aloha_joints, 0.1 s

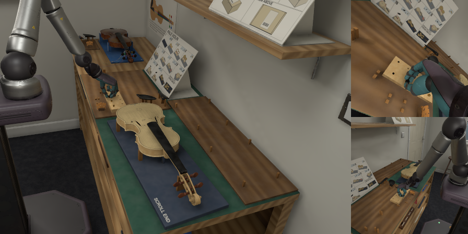R joints -63 42 -32 126 22 -12 22, 430 194 42, 0 0 -100, 100 -1 0, 5, tips 15 37 124, 23 57 125, 6 57 125, -10 41 59, -21 40 53. Torso joints 708. Base. Camera 150 -1195 775, 37 77 -52, 92 -39 8
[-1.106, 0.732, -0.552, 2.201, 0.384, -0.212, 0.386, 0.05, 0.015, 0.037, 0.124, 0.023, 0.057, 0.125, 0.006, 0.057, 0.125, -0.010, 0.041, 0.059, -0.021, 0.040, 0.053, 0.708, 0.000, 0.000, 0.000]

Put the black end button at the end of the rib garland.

[-1.118, 0.717, -0.568, 2.204, 0.385, -0.199, 0.379, 0.00, 0.016, 0.048, 0.120, 0.022, 0.052, 0.123, 0.006, 0.053, 0.123, -0.010, 0.041, 0.058, -0.021, 0.040, 0.053, 0.708, 0.000, 0.000, 0.000]
